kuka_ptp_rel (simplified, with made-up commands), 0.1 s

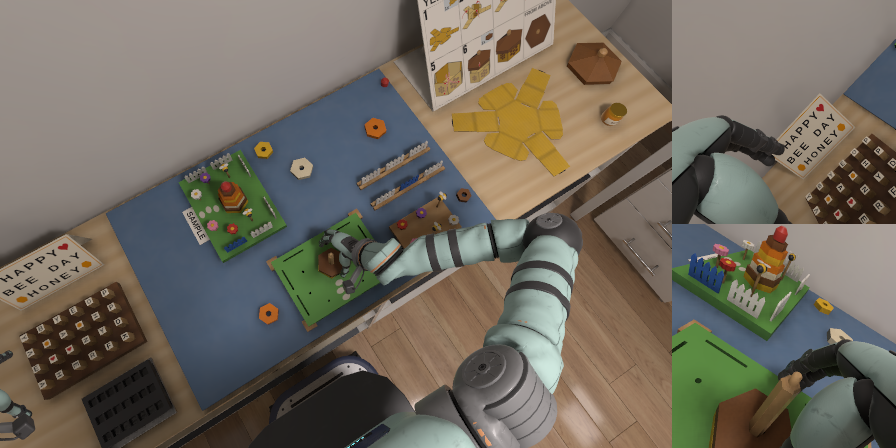R joints 34 66 -70 119 27 -52 108, 392 -203 70, 1 30 -95, 100 -2 0, 72, tips 12 -3 105, 20 81 105, 6 82 105. L joints 59 105 -54 127 94 -65 68, 418 354 347, 0 0 -100, -100 0 0, 81, tips 13 10 103, 18 -89 104, 3 -89 105. Torso joints 344. Base. Camera 161 -66 1098, 27 -17 -95, -53 -85 0

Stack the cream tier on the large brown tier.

R: PTP_REL {A1 1.00, A2 1.25, A3 0.49, A4 1.73, A5 2.15, A6 -1.07, A7 -0.10}
R: GRIP(72.2)
